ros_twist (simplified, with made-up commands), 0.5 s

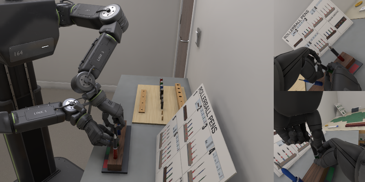R 543 13 72, 57 62 -53, 73 -68 -1, 8, tips 12 28 105, 20 49 105, 6 49 105, -8 36 47, -18 35 43. L 543 13 119, 6 6 -100, -91 -42 -8, 0, tips 12 -31 90, 18 -49 93, 5 -37 59, -8 -33 54, -18 -34 48. Base. Camera 977 -480 616, -51 73 -46, 81 58 2

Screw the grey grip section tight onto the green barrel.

right_twist: {linear: {x: 0.000, y: 0.000, z: 0.000}, angular: {x: 0.00, y: 0.00, z: 0.00}}
right_gripper: {position: 0.000}
right_thumb: {thumb_x: 0.000, thumb_y: 0.000, thumb_z: 0.000}
right_index: {index_x: 0.000, index_y: 0.000, index_z: 0.000}
right_middle: {middle_x: 0.000, middle_y: 0.000, middle_z: 0.000}
right_ring: {ring_x: 0.000, ring_y: 0.000, ring_z: 0.000}
right_little: {little_x: 0.000, little_y: 0.000, little_z: 0.000}
left_twist: {linear: {x: 0.000, y: 0.000, z: 0.000}, angular: {x: 0.00, y: 0.00, z: 0.00}}
left_gripper: {position: 0.002}
left_thumb: {thumb_x: -0.014, thumb_y: 0.029, thumb_z: 0.012}
left_index: {index_x: 0.011, index_y: -0.028, index_z: 0.013}
left_middle: {middle_x: 0.000, middle_y: 0.000, middle_z: 0.000}
left_ring: {ring_x: 0.000, ring_y: 0.000, ring_z: 0.000}
left_little: {little_x: 0.000, little_y: 0.000, little_z: 0.000}
cmd_vel: {linear: {x: 0.000, y: 0.000}, angular: {z: 0.000}}
